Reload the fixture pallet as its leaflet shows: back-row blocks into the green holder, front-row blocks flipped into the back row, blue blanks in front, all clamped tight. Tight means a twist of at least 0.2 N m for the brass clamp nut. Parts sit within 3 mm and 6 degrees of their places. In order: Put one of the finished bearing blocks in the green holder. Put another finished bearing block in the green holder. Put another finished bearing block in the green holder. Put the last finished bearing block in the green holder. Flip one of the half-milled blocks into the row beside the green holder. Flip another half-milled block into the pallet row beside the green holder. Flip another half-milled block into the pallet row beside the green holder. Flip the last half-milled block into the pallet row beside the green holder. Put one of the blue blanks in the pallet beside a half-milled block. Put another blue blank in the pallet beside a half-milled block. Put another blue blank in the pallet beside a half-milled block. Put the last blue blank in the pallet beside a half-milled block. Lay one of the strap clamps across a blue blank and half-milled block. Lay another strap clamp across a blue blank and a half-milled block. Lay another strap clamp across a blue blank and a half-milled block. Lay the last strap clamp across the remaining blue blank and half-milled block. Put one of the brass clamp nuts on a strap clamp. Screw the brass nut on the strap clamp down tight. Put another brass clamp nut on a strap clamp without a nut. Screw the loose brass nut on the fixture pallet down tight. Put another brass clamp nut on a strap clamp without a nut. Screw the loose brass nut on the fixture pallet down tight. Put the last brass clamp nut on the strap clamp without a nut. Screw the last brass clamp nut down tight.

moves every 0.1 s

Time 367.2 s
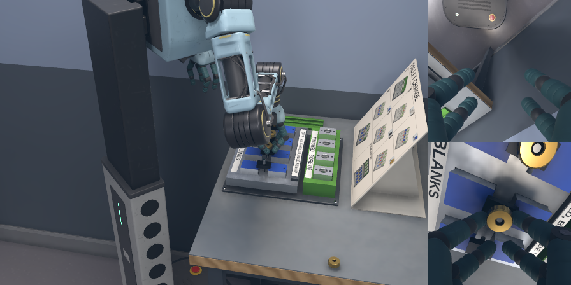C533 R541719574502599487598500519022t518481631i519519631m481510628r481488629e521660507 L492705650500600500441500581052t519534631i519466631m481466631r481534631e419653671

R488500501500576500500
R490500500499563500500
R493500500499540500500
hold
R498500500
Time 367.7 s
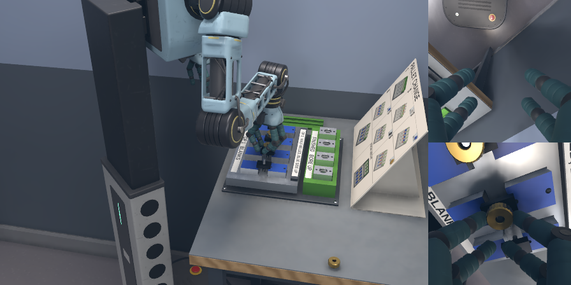C533 R537719574492599489583501445022t518481631i519520632m481510628r481488629e507664513 L492705649500600500441500581052t519534631i519466631m481466631r481534631e419653671

Rt501504499i499492497m500503501r500498500
Ri499493498r500497501
Rt500502500i499494499r500498501
R500500500500497499500t500501500i500498500m500499500r500501500
R501500499500493499500t500499500i500501500m500499499r500501499
R501500499500486500500t500497500i500503500m500501500r500498500
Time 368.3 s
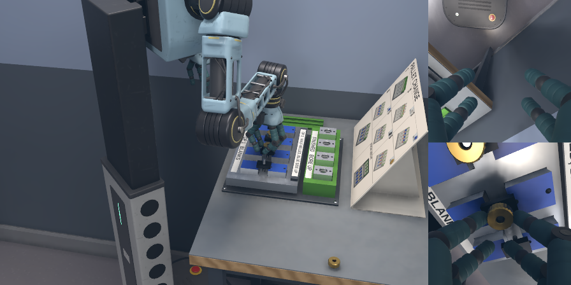C533 R537719574493599488585500447025t518480631i519521632m481512629r481487629e507664513 L492705649500600500441500581052t519534631i519466631m481466631r481534631e419653671

R502500498500482500500t500495500i500505500m500504500r500495500
R502500498500485500500t500495500i500505499m500510501r500491501
Rt500497500i500503499m500510502r500492501
Ri500501500m500508502r500493502
Ri500499500m500505501r500496501
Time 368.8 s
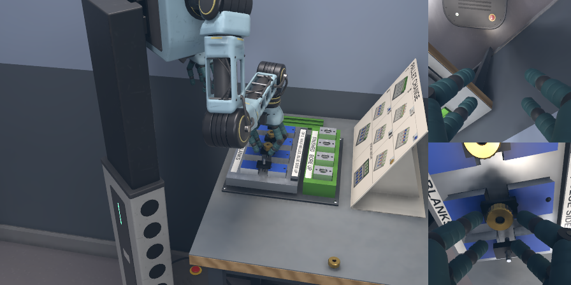C533 R538719574495599487592500462035t518475631i519526631m481522630r481478630e510663511 L492705650500600500441500581052t519534631i519466631m481466631r481534631e419653671

Ri500499500r500497501
Rm500502500
R499500500t500505500i500494500m500496500r500505500
R499500501r500505500
Rt500505500i500494500r500505500
R500500501500501500500t500505500i500499500m500496501r500505500
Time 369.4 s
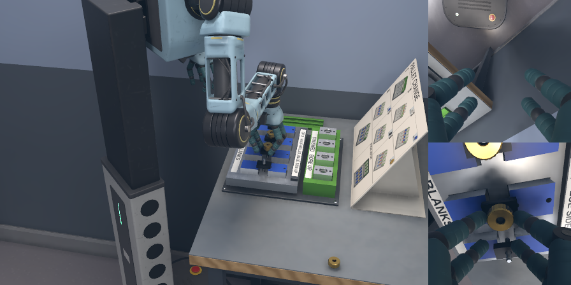C533 R538719574495599487592500462026t518480631i519521632m481521631r481480631e510663511 L492705650500600500441500581052t519534631i519466631m481466631r481534631e419653671

Rt500505500m500496500r500505500
Rt500501500m500495500r500505500
Rm500495500r500505500
Rt500499499m500495500r500505500
R500500499500501500500m500495500r500504500
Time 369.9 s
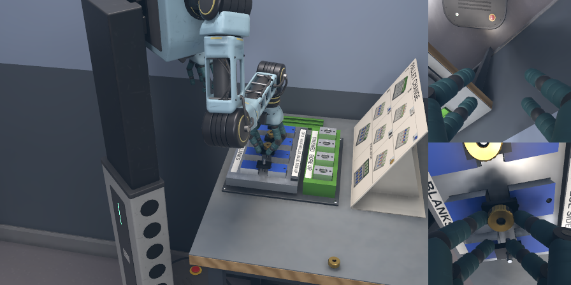C533 R538719575495599487592500461025t518481631i519522632m481514631r481487631e510663512 L492705650500600500441500581052t519534631i519466631m481466631r481534631e419653671

Rt500508498i500489497m500492497r500508497
R499499500500502500500t500521492i500470486m500475486r500525485
R499499500500505500500t500531484i500457472m500463472r500537471
R498499500500510500500t500533480i500454466m500465469r500535469
R498499501500517500500i500453466
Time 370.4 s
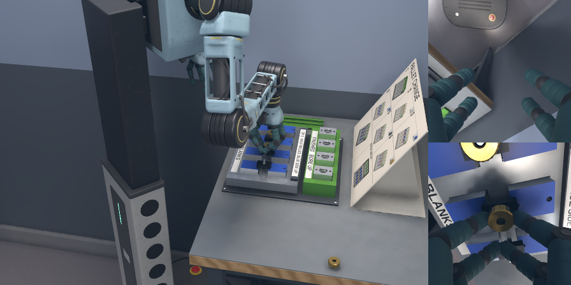C533 R538719575494599487590500456020t518484630i519519631m481505628r481496627e509663512 L492705650500600500441500581052t519534631i519466631m481466631r481534631e419653671

R497499501500522500500t501532481m500466471r500534471e488501506
R497499501500525500500
R497499501501527500500
R497499502501527500500
R498499501500523499500
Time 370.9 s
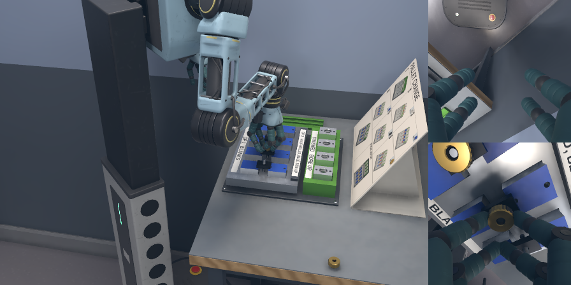C533 R537719576490599490571500429020t518484630i519519631m481505628r481496627e503664515 L492705650500600500441500581052t519534631i519466631m481466631r481534631e419652671

hold
R499499500
R500499499500503500500
hold
hold
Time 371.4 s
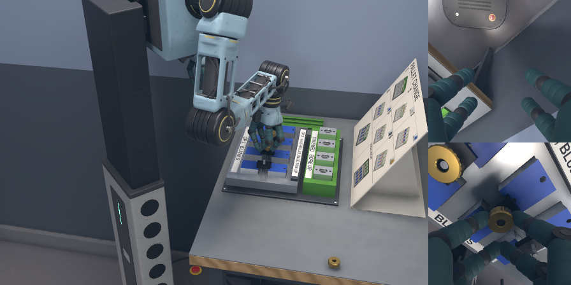C533 R537719576489599491561500421019t519484630i519519631m481505628r481496627e501664517 L492705650500600500441500581052t519534631i519466631m481466631r481534631e419652671

R497499499501507500500
R496499499501514500500
R496499500500519500500
R495499500500520500500
R496499500500515500500
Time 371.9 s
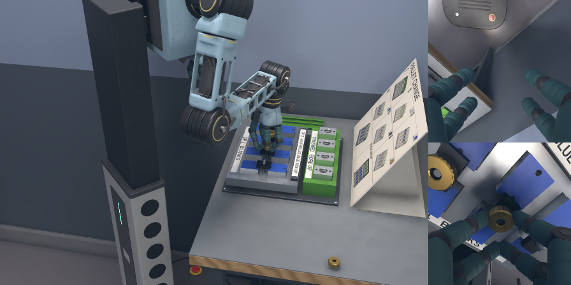C533 R536719577488599493550500413019t519484630i519519631m481505628r481496627e497664519 L492705650500600500441500581052t519534631i519466631m481466631r481534631e419652671

R497499500500509500500
R498499499
hold
hold
hold
R498499500500507500500
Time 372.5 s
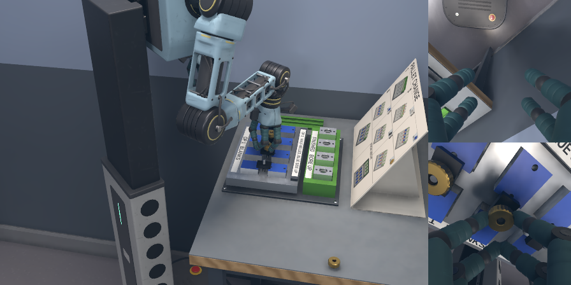C533 R536719577487599494540500408019t518484630i519519631m481505628r481496627e495664520 L492705650500600500441500581052t519534631i519466631m481466631r481534631e419652671

R498499501500514500500
R498499502500519500500e490500508
R498499502500520500500
R499499501500515500500
hold
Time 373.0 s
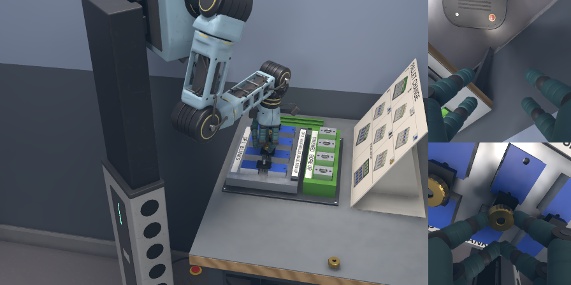C533 R536719578486599497521500402019t518484630i519519631m481505628r481496627e492664523 L492705650500600500441500581052t519534631i519466631m481466631r481534631e419653671

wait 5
R499499499
hold
hold
R499498500500509500500
R499499500500516500500
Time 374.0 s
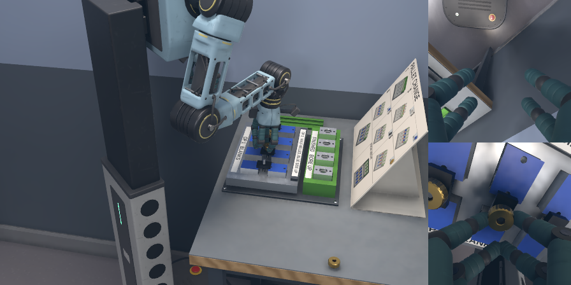C533 R536719578486599497516500401019t518484630i519519631m481505628r481496627e491664523 L492705650500600500441500581052t519534631i519466631m481466631r481534631e419653671

R499499500500515500500
hold
hold
hold
hold
R500498499t501517493i500473488m500480488r500520488
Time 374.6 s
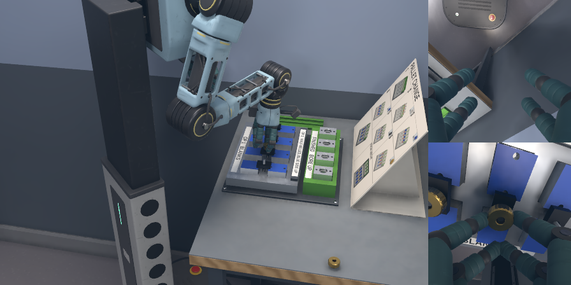C533 R536719578486599499505500400019t518484630i519519631m481505628r481496627e489664525 L492705650500600500441500581052t519534631i519466631m481466631r481534631e419653671

Rt500501500i500501500m500499500r500499500
R500497499501502499500t500498500i500502500m500502500r500498500
Rt500496500i500504500m500504500r500496500
Rt501492500i500508500m500514501r500487501
Rt501491500m500515502r500485502
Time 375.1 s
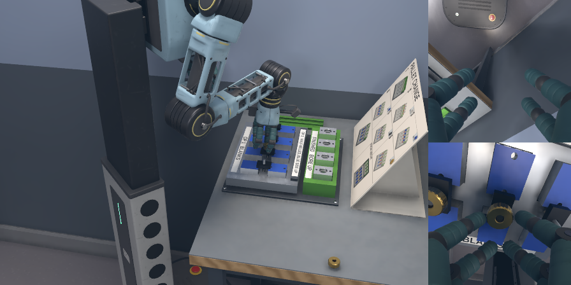C533 R536718578486599500503500400030t518478631i519524631m481511629r481490628e488664525 L492705650500600500441500581052t519534631i519466631m481466631r481534631e419653671

Rt501496500i500502499m500513502r500486502
R500498499i500499500m500508502r500491502
R500491496m500505501
R501483491i500499500r500497501
R505479478500501500500m500502500r500498500
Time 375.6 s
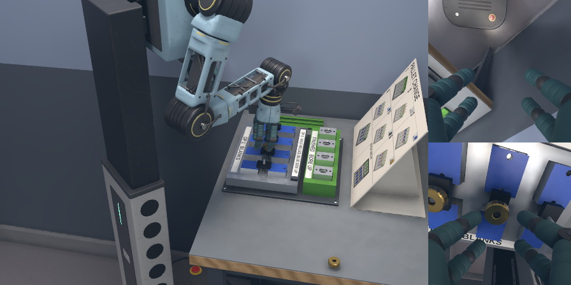C533 R536716577487599500503500400036t519474631i519526631m481525631r481476631e488663524 L492705650500600500441500581052t519534631i519466631m481466631r481534631e419653671

R510481462500503500500
R515486445499504500500e496491474
R518490433499505500500e495489469
R520494426499505500500e495487468
R521497423500505500500e495486471
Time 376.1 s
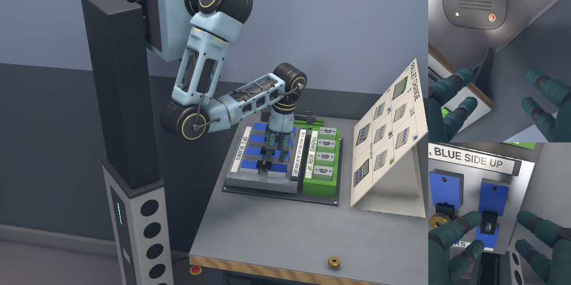C533 R543710557486599501497500400036t519474631i519526631m481526631r481474631e486660515 L492705650500600500441500581052t519534631i519466631m481466631r481534631e419653671

R521500422500505500500e497487474
R521502422499506500500e500488477
R521504422499506500500e503490479
R521506422499506499500e507492480
R521509422499506499500e510493481
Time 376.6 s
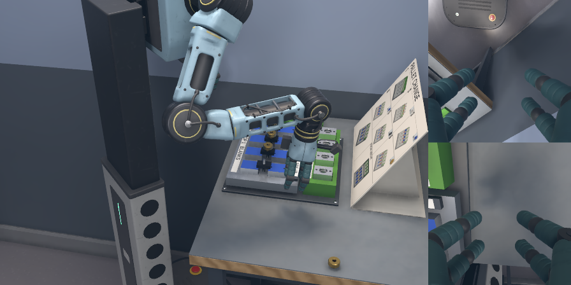C533 R554712522486599503488501401036t519474631i519526631m481526631r481474631e487655505 L492705649500600500441500581052t519534631i519466631m481466631r481534631e419652671

R521511422499505499500
R521514423499505500500
R521517424499505500500
R520522427499506499500
R518527432499505499500
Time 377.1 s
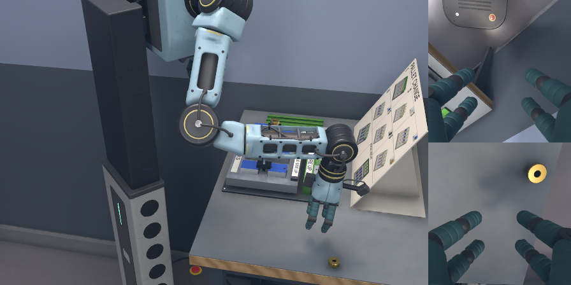C533 R564719492486599504481501402036t519474631i519526631m481526631r481474631e495653498 L492705649500600500441500581052t519534631i519466631m481466631r481534631e419652671

R513531447498504499500
R509530464
R504522481
R501512492
hold
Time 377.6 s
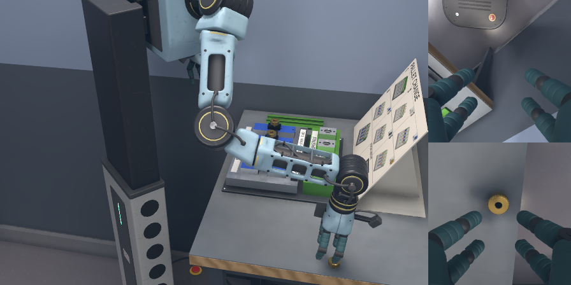C533 R568728480487599503478500402036t519474631i519526631m481526631r481474631e503654496 L492705649500600500441500581052t519534631i519466631m481466631r481534631e419652671

hold
hold
R499500500500501500500
hold
hold
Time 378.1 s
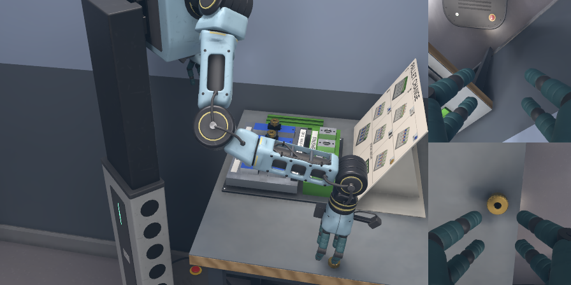C533 R568728480487599503478500403036t519474631i519526631m481526631r481474631e503654496 L492705649500600500441500581052t519534631i519466631m481466631r481534631e419652671

R500507502
R500514502
R500520502
R500522501
R500516501
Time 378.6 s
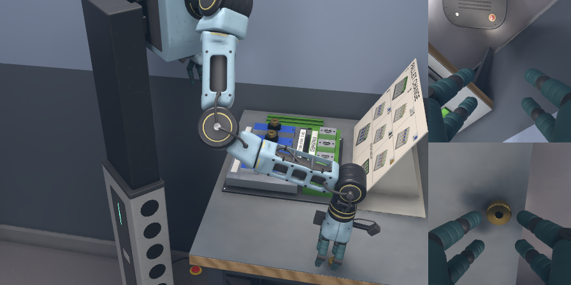C533 R568735480486599503477500403036t519474631i519526631m481526631r481474631e505655498 L492705649500600500441500581052t519534631i519466631m481466631r481534631e419652671

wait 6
R500500501
hold
hold
hold
R499500500t500506500i500495500m500494500r500506500
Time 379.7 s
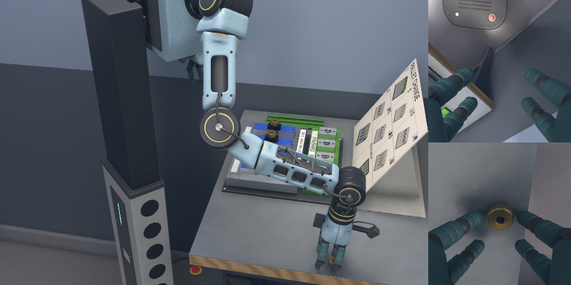C533 R568736480487599503477500403036t519474631i519526631m481526631r481474631e506656498 L492705649500600500441500581052t519534631i519466631m481466631r481534631e419652671

R499501500t500510500m500490500r500510500
Rt500505500i500495500m500495500r500505500
Rt500505500i500495500m500495500r500505500
Rt500501499i500497499m500498499r500502499
Rt500505499i500493498m500493498r500507498
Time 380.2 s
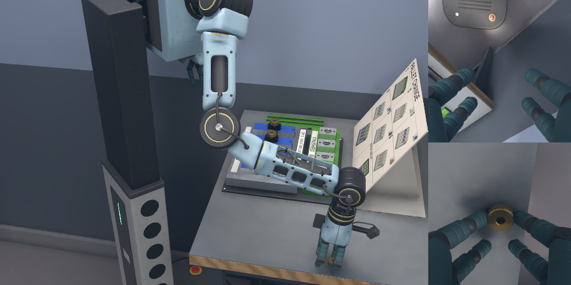C533 R568736480487599503477500403024t519481631i519521631m481518631r481482631e506656499 L492705649500600500441500581052t519534631i519466631m481466631r481534631e419652671

Rt500508497i500488496m500490496r500510496
R499499501t500509497i500487495m500490496r500510496
R500493501t500509497i500486495m500492497r500508497e497497495
R501485503500498500500e495495494
R507474514501489499500i500486496m500498500r500502500
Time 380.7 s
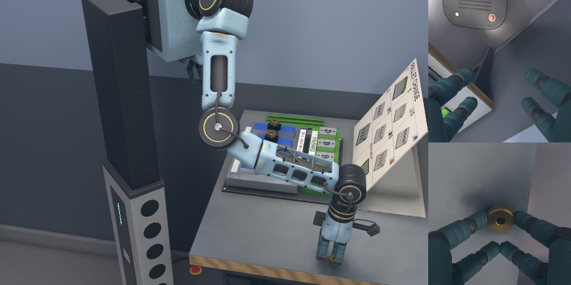C533 R568735481487599503478500402022t519482630i519520631m481507627r481493627e505655498 L492705649500600500441500581052t519534631i519466631m481466631r481534631e419653671

R513467528502479497500
R518465544503466496500
R520467555503456495500
R517472562503449495500
R512476564503446495500
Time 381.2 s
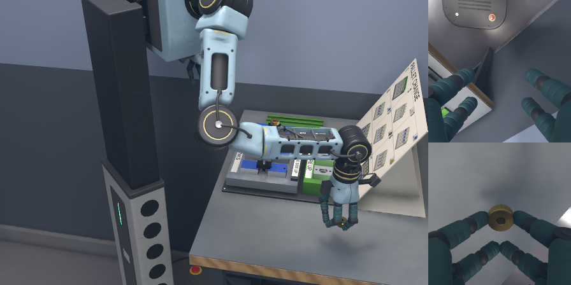C533 R574722497491600500524502403022t519482630i519520631m481507627r481493627e504653495 L492705649500600500441500581052t519534631i519466631m481466631r481534631e419653671

R506480563502445495500e506489486
R501483562502445496500e508488485
R494486560501445496500e510487485
R489488558501444497500
R484489556500444497500
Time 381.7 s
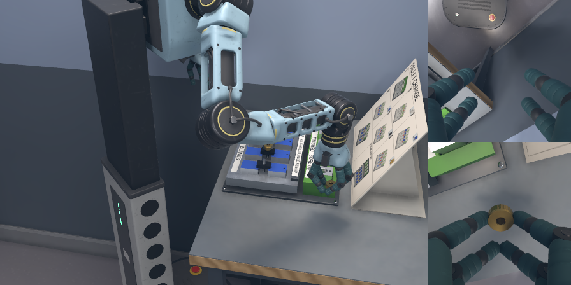C533 R573715524499600497589499455022t519482630i519520631m481507627r481493627e507648489 L492705649500600500441500581052t519534631i519466631m481466631r481534631e419653671

R479491555499444497500
R473492553498445497500
R468493551497445498500
R462495549497445499500
R457497547496445499500
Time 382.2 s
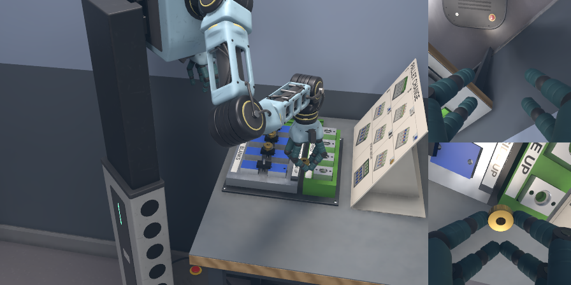C533 R561712545506600494595496531022t519482630i519520631m481507627r481493627e515643485 L492705649500600500441500581052t519534631i519466631m481466631r481534631e419653671

R451499544495445499500
R447502541495447500500
R451505533495456500500
R460508524496467500500
R474506514498480500500
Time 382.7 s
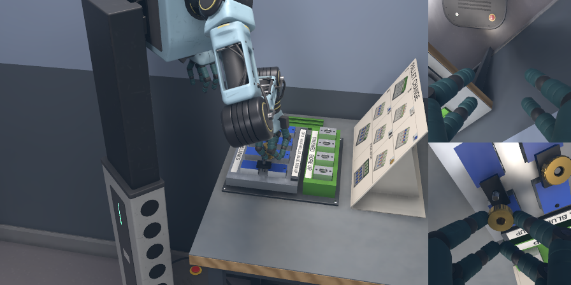C533 R542714558512599492559499581022t519482630i519520631m481507627r481493627e521646488 L492705649500600500441500581052t519534631i519466631m481466631r481534631e419653671

hold
hold
hold
hold
R499502500499500500500
R498504499498500499500
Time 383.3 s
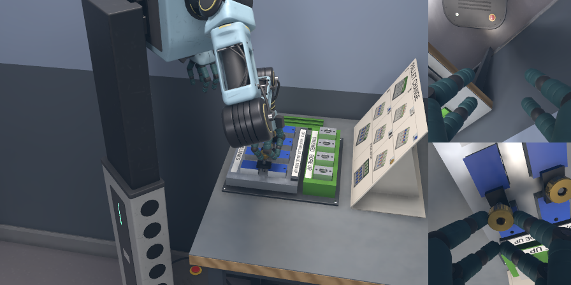C533 R540714559512599493554500584022t519482630i519520631m481507627r481493627e521647489 L492705649500600500441500581052t519534631i519466631m481466631r481534631e419653671

R498506499
R499508499
R499508500
R499507500
hold
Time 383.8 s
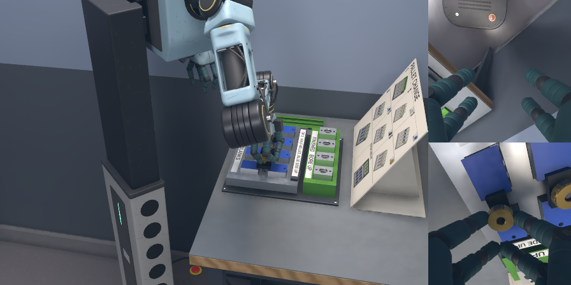C533 R539717559513599491554500584022t519482630i519520631m481507627r481493627e520648490 L492705649500600500441500581052t519534631i519466631m481466631r481534631e419653671

hold
hold
R499500499500508500500
R498499498500519500500t500507498i500488496m500501500r500499500
R497499497500536500500t500506498
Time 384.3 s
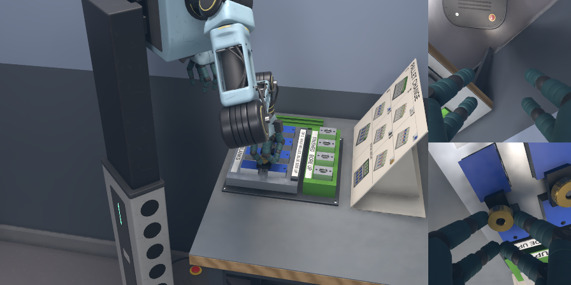C533 R539718559513599491558500582022t519482630i519520631m481507627r481493627e518648490 L492705649500600500441500581052t519534631i519466631m481466631r481534631e419653671

R495500497500550499500t500506499i500489497
R493500497500560499500i500490497m500501501r500499501
R491500498500564500500t500506499i500491497
R491500499499566500500t500506498m500501501r500499501
R491500500499567500500m500501500r500499500
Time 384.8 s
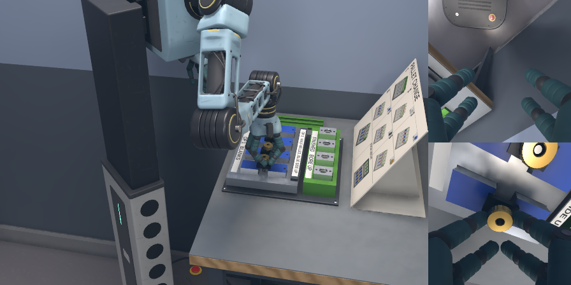C533 R536718557502599485599500512022t518481631i519520631m481509628r481491628e503655497 L492705649500600500441500581052t519534631i519466631m481466631r481534631e419653671

R491500501499567500500
R491500503499567500500e457507537
R492500504499567500500i500492497e459505540
R493500505499567500500e461502543
R495500506499567500500e462499546
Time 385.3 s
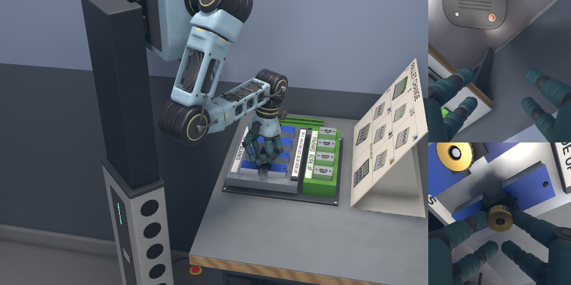C533 R533718558489599489574501433022t518482631i519520631m481510628r481491628e484658512 L492705649500600500441500581052t519534631i519466631m481466631r481534631e419653671

R496500507499563500500e466496545
R497500505499545500500e477496533
R498500502500525500500e487497519
hold
hold
